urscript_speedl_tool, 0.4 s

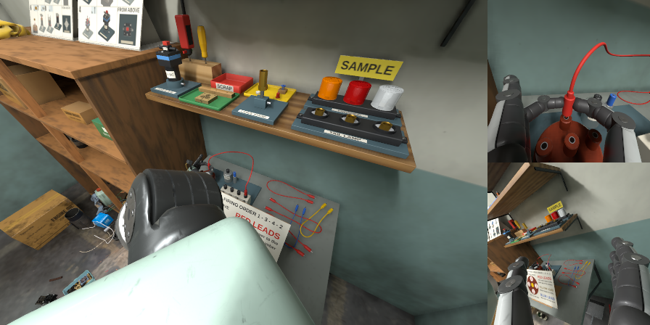R 419 234 -105, 3 7 100, 94 34 -5, 126, tips 0 -75 145, 23 74 147, 0 74 147, -23 74 147. L -186 681 706, 68 8 73, 73 -6 -68, 8, tips 0 13 127, 23 -84 143, 0 -12 130, -23 -89 140. Base. Head 61 43. Camera 810, 0 68 73, 100 0 0

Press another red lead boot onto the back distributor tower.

speedl(in_tool([0.000, 0.000, -0.001, 0.00, 0.00, 0.00]), a=5) # right
rq_move(0) # right
set_thumb([0.000, 0.000, 0.000]) # right
set_index([0.000, 0.000, 0.000]) # right
set_middle([0.000, 0.000, 0.000]) # right
set_ring([0.000, 0.000, 0.000]) # right
speedl(in_tool([-0.014, -0.001, 0.004, 0.00, 0.00, 0.00]), a=5) # left
rq_move(255) # left
set_thumb([0.000, 0.000, 0.000]) # left
set_index([0.000, 0.000, 0.000]) # left
set_middle([0.000, 0.000, 0.000]) # left
set_ring([0.000, 0.000, 0.000]) # left
set_base([0.000, 0.000, 0.000])
set_head([0.00, 0.00])
